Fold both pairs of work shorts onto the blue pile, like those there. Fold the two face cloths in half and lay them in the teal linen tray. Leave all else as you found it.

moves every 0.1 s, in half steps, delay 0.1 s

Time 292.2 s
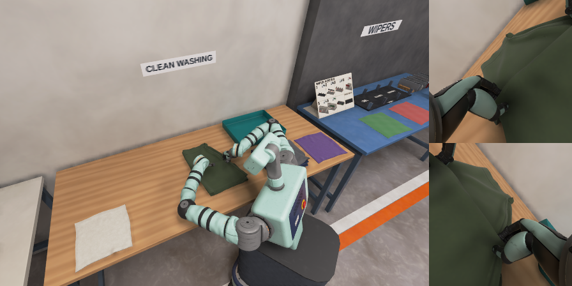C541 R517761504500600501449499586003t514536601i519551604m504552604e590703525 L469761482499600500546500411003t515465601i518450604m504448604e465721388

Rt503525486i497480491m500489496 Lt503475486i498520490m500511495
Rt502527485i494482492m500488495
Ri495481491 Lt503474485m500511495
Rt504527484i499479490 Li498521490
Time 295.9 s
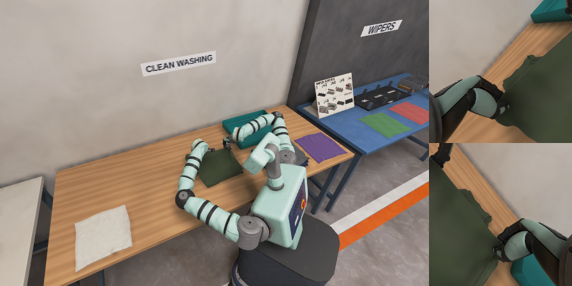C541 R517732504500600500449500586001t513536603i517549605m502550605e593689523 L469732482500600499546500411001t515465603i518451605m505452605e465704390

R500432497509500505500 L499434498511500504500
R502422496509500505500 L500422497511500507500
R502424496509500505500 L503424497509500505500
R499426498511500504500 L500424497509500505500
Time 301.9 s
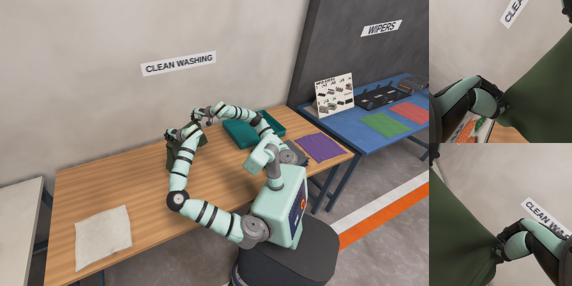C541 R469676503464590524424456549000t515536603i519549606m503549606e560683514 L441676460463590523576544452001t515465603i518451605m505452605e462678371

R510492500500498503500 B480484479
B473479471
B466474464
R507496499500500500500 B459470457
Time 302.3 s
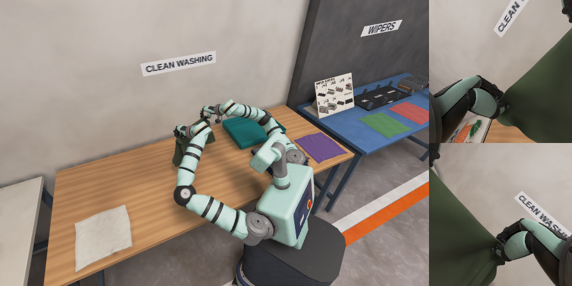C541 R487676511465590526427456553001t515536603i519549606m503549606e579683516 L456676469465590526573544447001t515465603i518451605m505452605e472677379

B454466452
B450464448
B448462445
B447461443
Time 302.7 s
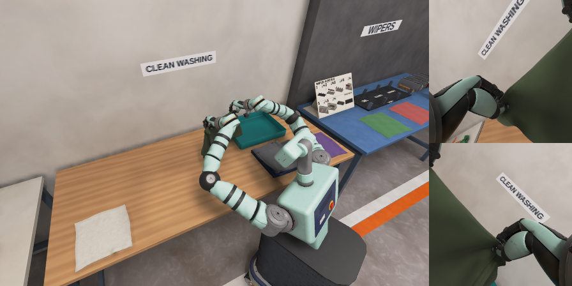C541 R538676527470590531437456564001t515536603i519549606m503549606e636683515 L500676491469590531563544436001t515465603i518451605m505452605e505677401

B447462444
B448463446
B451465449
B456468454
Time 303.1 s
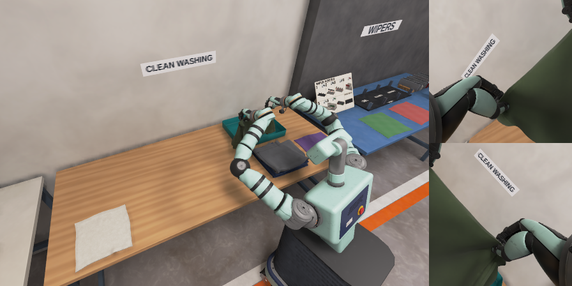C541 R586676533474590536448456573001t515536603i519549606m503549606e674683509 L544676504474590535553544427001t515465603i518451605m505452605e530678413

B462472459
B469476466
B476481474
B483487482
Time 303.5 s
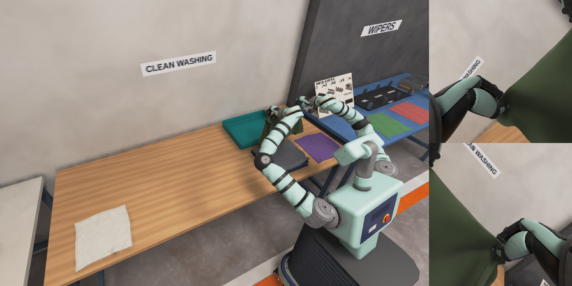C541 R627676533479590539457456579001t514536603i519549606m503549606e710683498 L581676509479590538543544421000t515465603i518451605m505452605e555678421

B491494491
hold
hold
hold
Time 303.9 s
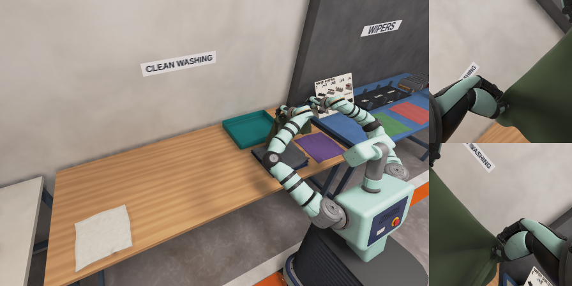C541 R638676532481590539460456580001t514536603i519549606m503549606e720683494 L591676509480590539540544420000t515465603i518451605m505452605e563678422

hold
hold
hold
hold
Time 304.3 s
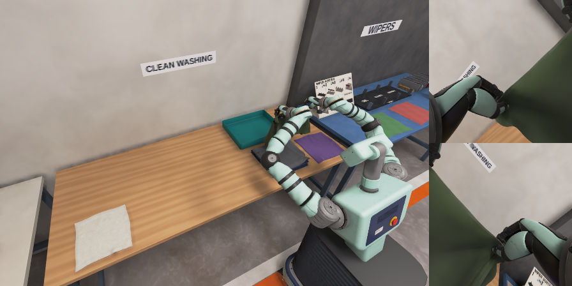C541 R637676532481590539460456580001t514536603i519549606m503549606e720683494 L590676509480590539540544420000t515465603i518451605m505452605e563678422

hold
hold
hold
hold
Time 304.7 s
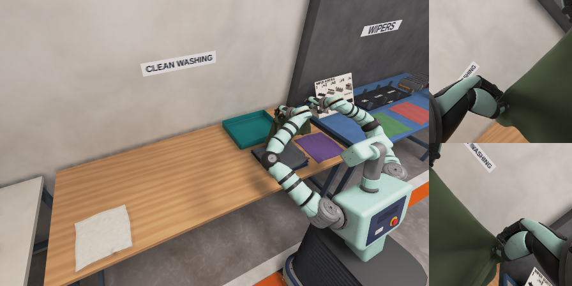C541 R637676532481590539460456580001t514536603i519549606m503549606e720683494 L590676509480590539540544420000t515465603i518451605m505452605e563678422

hold
hold
hold
hold
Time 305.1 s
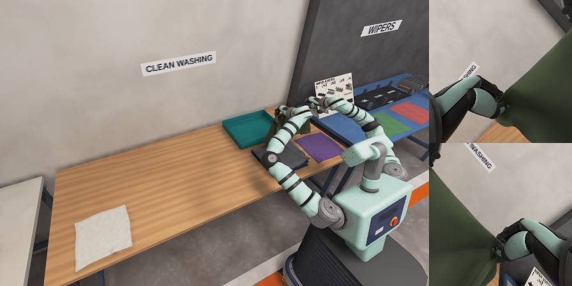C541 R637676532481590539460456580001t514536603i519549606m503549606e720683494 L590676509480590539540544420000t515465603i518451605m505452605e563678422

hold
hold
hold
hold
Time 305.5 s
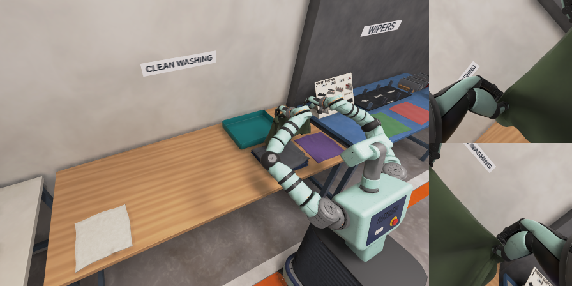C541 R637676532481590539460456580001t514536603i519549606m503549606e720683494 L590676509480590539540544420000t515465603i518451605m505452605e563678422

hold
hold
hold
hold
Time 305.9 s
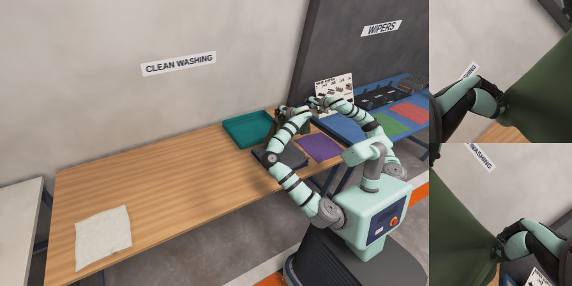C541 R637676532481590539460456580001t514536603i519549606m503549606e720683494 L590676509480590539540544420000t515465603i518451605m505452605e563678422

hold
hold
hold
hold
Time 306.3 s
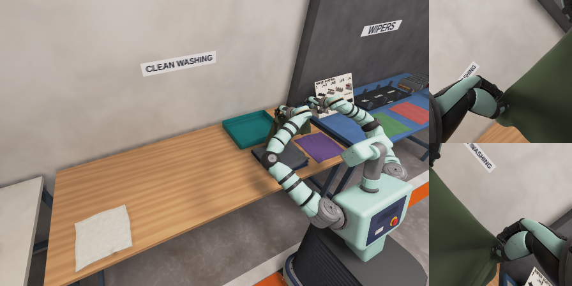C541 R637676532481590539460456580001t514536603i519549606m503549606e720683494 L590676509480590539540544420000t515465603i518451605m505452605e563678422

hold
hold
hold
hold
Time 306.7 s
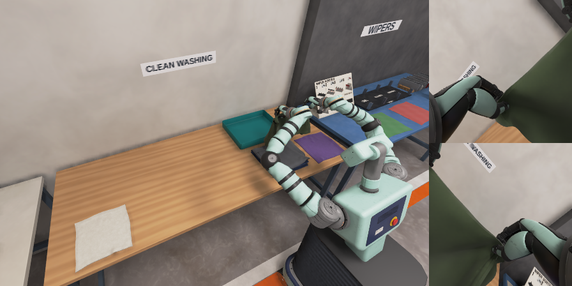C541 R637676532481590539460456580001t514536603i519549606m503549606e720683494 L590676509480590539540544420000t515465603i518451605m505452605e563678422

hold
hold
hold
hold
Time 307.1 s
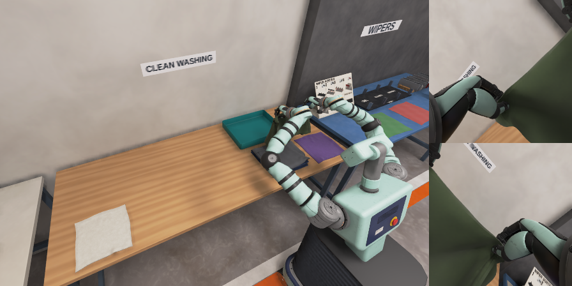C541 R637676532481590539460456580001t514536603i519549606m503549606e720683494 L590676509480590539540544420000t515465603i518451605m505452605e563678422

hold
hold
hold
hold
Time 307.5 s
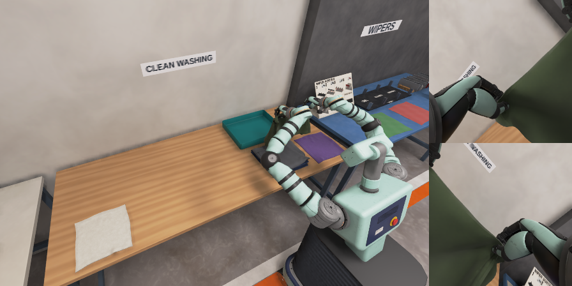C541 R637676532481590539460456580001t514536603i519549606m503549606e720683494 L590676509480590539540544420000t515465603i518451605m505452605e563678422

R486500509501500502500 L485500510501500502500
R471502521 L469502523
R463504528503500500500 L462504526503500500500
R462504526504500502500 L463504525504500502500
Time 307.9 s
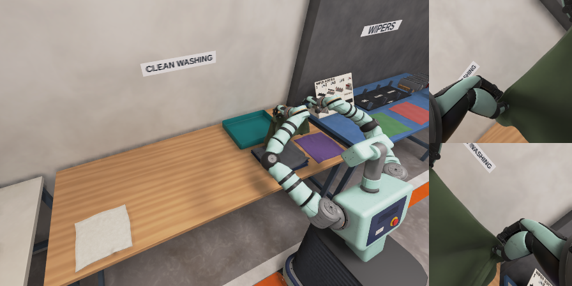C541 R634677535480590539460456580001t514536603i519549606m503549606e717684494 L587677512480590539540544420000t515465603i518451605m505452605e562679423

R465502524504500505500 L463502525
R468500524 L466500525503500503500
R468502524503500503500 L468502524505500503500
R466504525504500502500 L466504525
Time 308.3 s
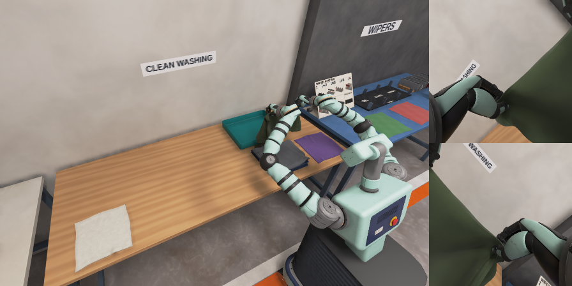C541 R624678542479589541461454580001t514536603i519549606m503549606e707686494 L577678519478589541539546420000t515465603i518451605m505452605e562683424

R469506523504500502500 L469508523503500503500
R473512517503500503500 L474512519
R483522511503500503500 L483520511
R492528506 L491530505503500500500
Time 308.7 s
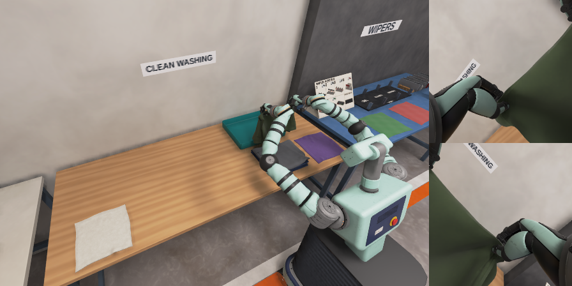C541 R618681547478588542461453579001t514536603i519549606m503549606e702687494 L571681524477588542539548421000t515464603i518451605m505452605e562684425

R497536500 L497536500
R500540497 L500540497
R503540495 L503540495
R505538491 L505538491
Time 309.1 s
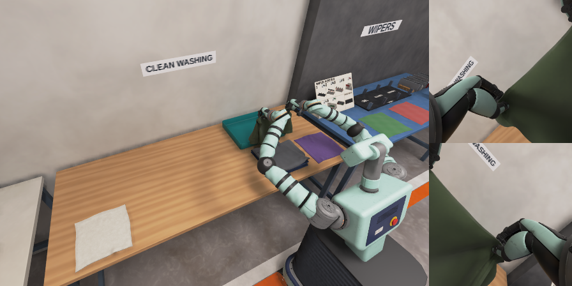C541 R617689548477588543461452579001t514536603i519549606m503549606e703692495 L570689526477587543538549421000t515464603i518451605m505452605e560690425

R509534482 L507534484
R512530477 L511530478e485514489
R512528474e518514503 L512530474
R514528473 L516528472
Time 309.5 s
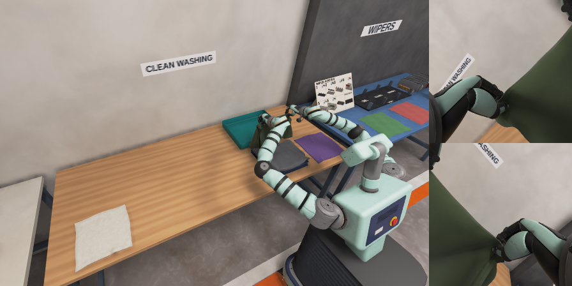C541 R618698545477587543462451578001t514536603i519549606m503549606e707698497 L571698523477587543538549422000t515464603i518451605m505452605e556694422

R516528472 L516526469
R517528470 L516526469
R517526468 L516526469
R517526468500500500500 L517526468500500500500
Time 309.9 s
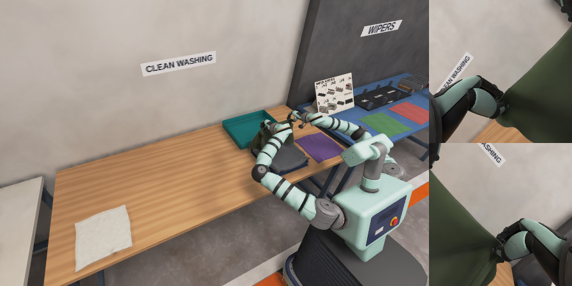C541 R621705539477587543462451578001t514536603i519549606m503549606e712701497 L574705517477587543538549422000t515464603i518451605m505452605e553697419

R517524468 L519526466
R518524465 L518524465501500502500
R518524465501500502500 L516524466
R518524465 L517524468
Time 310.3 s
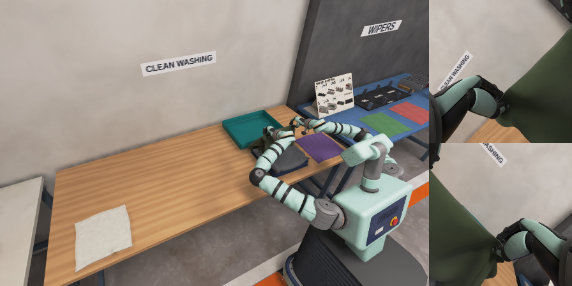C541 R625712531476587544462451578001t514536603i519549606m503549606e718705497 L578712509476587544538550422000t515464603i518451605m505452605e549701415

R519526466 L519526466
R516522469e513506500 L517522468500500500500
R509512480 L511512478
L504502492
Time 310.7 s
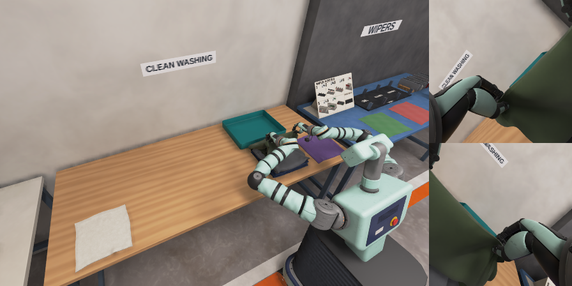C541 R629718525476586544462450578001t514536603i519549606m503549606e722707497 L582718503476586544538550422000t515464603i518451605m505452605e548703413

hold
hold
hold
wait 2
L503496497
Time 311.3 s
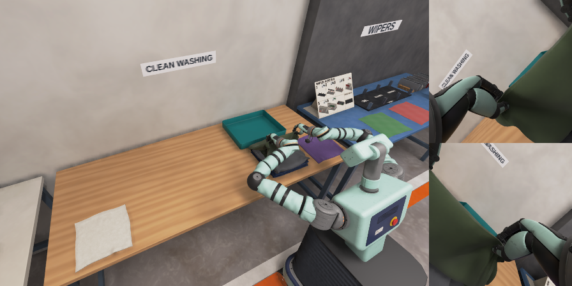C541 R629718525476587544462450578001t514536603i519549606m503549606e722707497 L582718502476587544538550422000t515464603i518451605m505452605e548703413

hold
hold
hold
R510508484 L507508484e496502495
R517520470 L514518470e494506492
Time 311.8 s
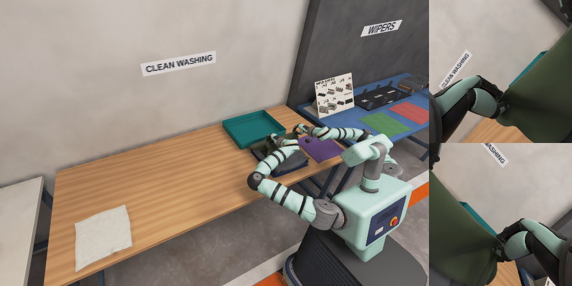C541 R629718525476587544462450578001t514536603i519549606m503549606e722707497 L582718502476587544538550422000t515464603i518451605m505452605e548703413

R516522466 L519522466e495512494
R516522466 L517522468
R516524466 L517524468
R517524468 L517524468
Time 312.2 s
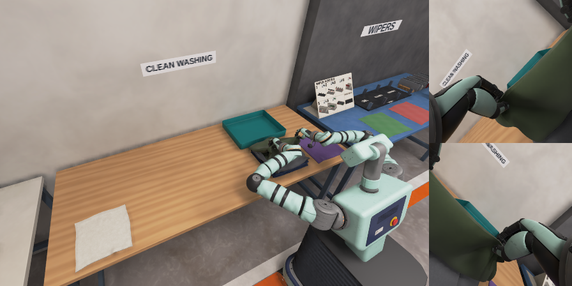C541 R632724518476586544462450578001t514536603i519549606m503549606e724709497 L586724496476586544538550422000t515464603i518451605m505452605e546705411

R517522468 L517522468
R517522468 L517522468
R516522469 L516520469
R516520469499502498500 L516520469
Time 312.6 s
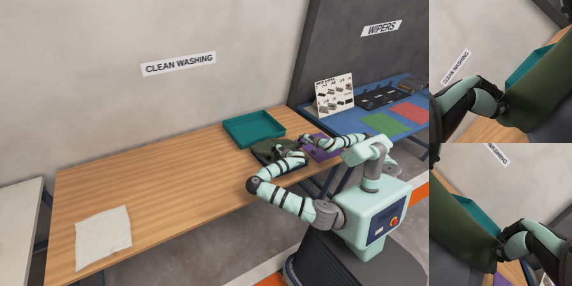C541 R636730512476586544462450578001t514536603i519549606m503549606e727713497 L589730489476586544538550422000t515464603i518451605m505452605e546708410

R514518470 L517520470
R514518470 L516518472497500500500
R517520470499500498500 L514518470e500508500
R516518469 L516518469e500508500
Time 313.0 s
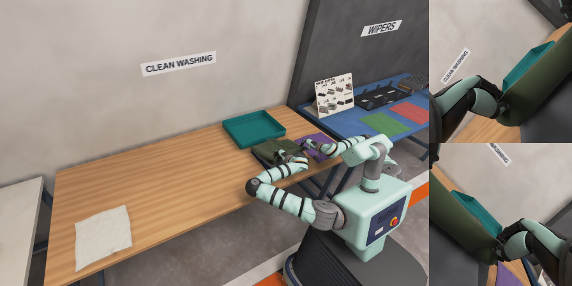C541 R639735505476587544462450578001t514536603i519549606m503549606e728716496 L593735483477587544538549422000t515464603i518451605m505452605e546712410

R514518470499500498500 L517518470499500498500
R514516473 L516516472
R509508482 L509510482
L505502493
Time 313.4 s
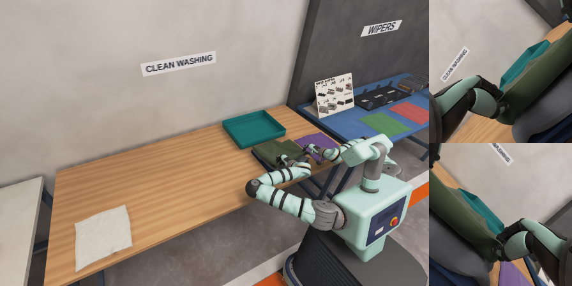C541 R643740499477587543462451578001t514536603i519549606m503549606e728720496 L596739477477587543538549422000t515464603i518451605m505452605e546714410

hold
hold
hold
hold
R502502493e502498499 L503500495
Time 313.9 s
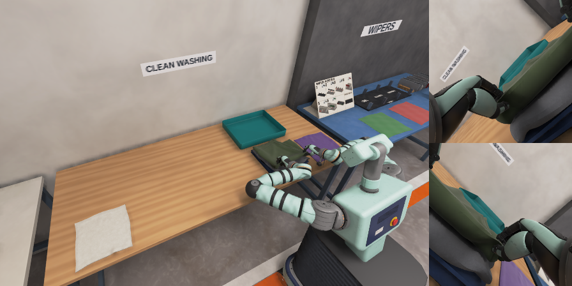C541 R643740499477587543462451579001t514536603i519549606m503549606e728720496 L596740476477587543538549421000t515464603i518451605m505452605e546715410

R504506489e502500499 L505506491
R505508488 L505508488
R507508489 L504508489
L505502493
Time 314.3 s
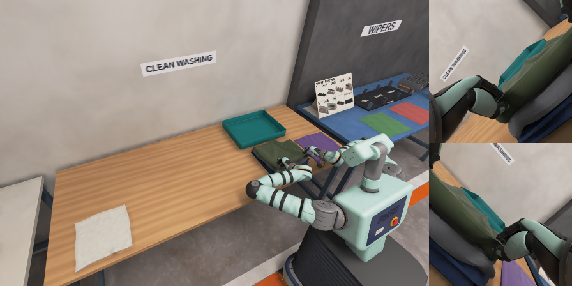C541 R644742497477587543462451579001t514536603i519549606m503549606e729721495 L597742475477587543538549421000t515464603i518451605m505452605e546716410

R502498496
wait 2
R500496497
Rt503529482i497477488 Lt502471483i498523488
Rt501519491i498484493m500491496 Lt500481491i499516493m499508496
R502494496t499501499i499496498m500499498 L502496496t498499499i499504498m499500499
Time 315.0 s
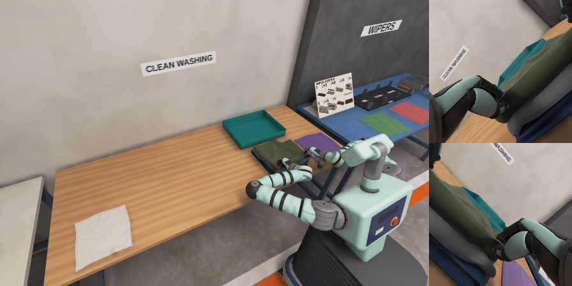C541 R644743497477587543462451579001t514536603i519549606m503549606e729721495 L597742475477587543538549421001t515465603i518451605m504452605e546717410

Rt499493502i499502500m500502500 Lt497507502i499498500m499497500
Rt499492501 L502496496t497507501
Rt499494501i499502500 Lt498506501i500498500m500498500
R502496496t499494500i500503500m500503500 Lt499506500i500496500m500497500
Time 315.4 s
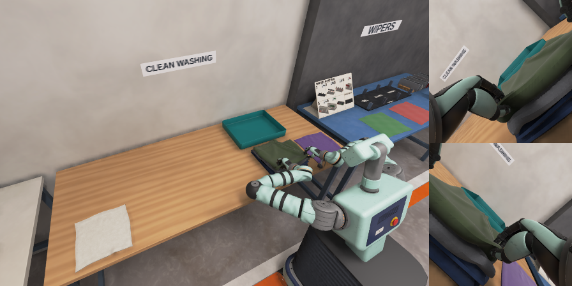C541 R644742497477587543462451579011t513527605i518551605m503551606e729721495 L597742474477587543538549421010t513472604i517449605m504449605e546717410

Rt500497500 L502496496t500503500i500497500
Rt500499500
R500496497
Rt500498500i500503500m500503500 L502496499t500503500i500498500m500497500
hold
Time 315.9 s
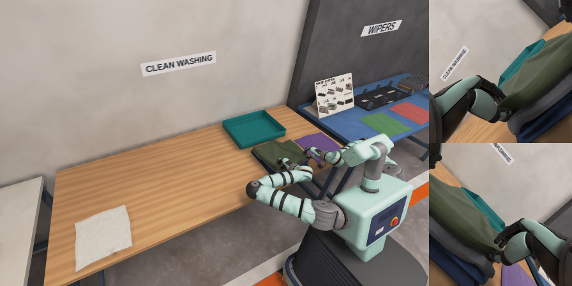C541 R644742497477587543462451579016t513525605i518553605m503554606e729721495 L597742474477587543538549421016t513475604i517446605m504447605e546717410

R502496496 L502494496t500502500i500498500
hold
Rt500497500i500503500m500503500 Lt500503500i500497500m500497500
R500496497
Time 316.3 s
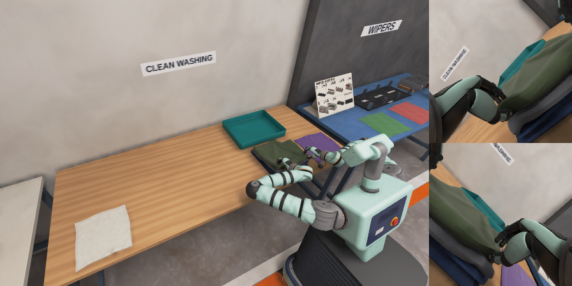C541 R644742496477587543462451579021t512523605i518556605m503556606e729721495 L597742474477587543538549421021t512477604i518444605m504444605e546716410

hold
hold
R502494496t500497500i500503500m500503500 L502496496t500503500i500497500m500497500
R502492496 L502494496
R502492496t500497500i500503500 L503492497t500504500i500496500m500497500
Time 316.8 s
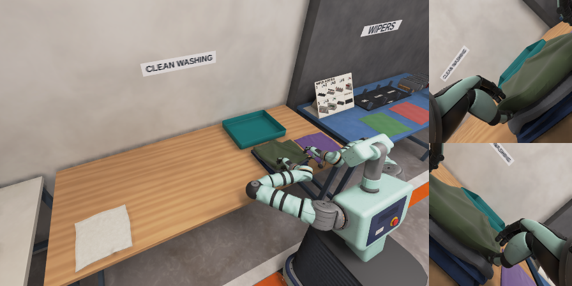C541 R644742496477587543462451579027t512520605i518559605m503560606e729721495 L597742474477587543538549421027t512481604i518441605m503441605e546716410

R502492496t500496500i500504500m500504500 L503490497t501504500i500496500m500496500
R500492497i500503500m500503500 L502492496
R499492496t501495500i500505500m500505500 L502492496t500505500i500496500m500496500
R501490494t501497500i500502500m500502500 L502492496m500497500
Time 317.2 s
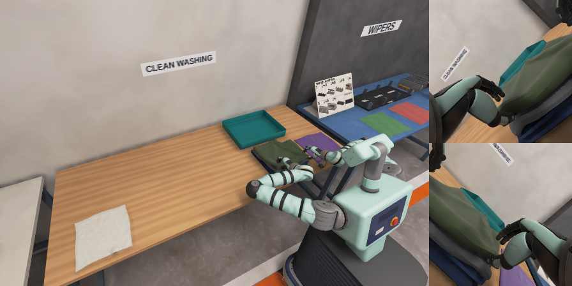C541 R645741496477587543462451579035t512516605i518564605m503564606e729720495 L598741474477587543538549421036t513485604i518436605m503436605e546716411

R502490496t500494500i500505500m500505500 L502492496t500505500i500495500m500495500
R500484497t500497500i500502500m500502500 L502484496t500503500i500497500m500497500
R499468498496500498500t500496500i500504500m500504500 L502468499496500498500t500503500i500496500m500497500
R500454500492500496500t500497500 L501454502493500498500t500503500i500497500m500497500
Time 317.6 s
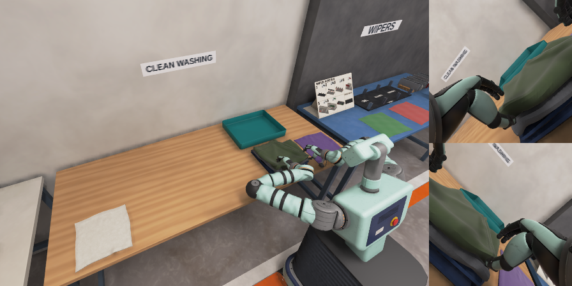C541 R645739496477587543462451579045t513511605i518568605m503568606e728719496 L598739473477587543538549421046t512490604i518432605m503431605e546715411

R500448500493500498500i500503500m500503500 L500448503492500496500
R498448501495500497500t500498500 L498448501493500495500t500502500i500498500m500498500
R497448503493500495500t500498500 L500448500495500497500
R498448501492500496500t500498500i500502500m500502500 L498448501493500498500t500502500m500499500
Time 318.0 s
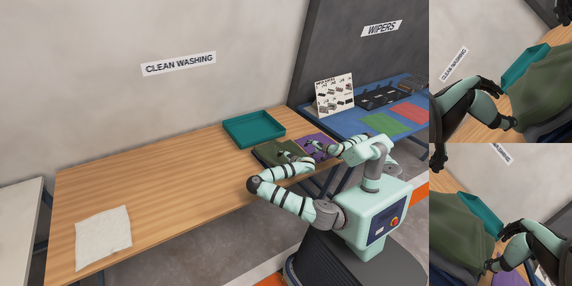C541 R644729496479590538460457581051t512508605i518571605m503571606e727711497 L597729474480590538540543419051t512492604i518429605m503429605e546707411

R498448501493500498500 L500448503492500496500i500499500m500499500
R498456501495500497500 L501456502495500497500
R500476500 L500476500
hold
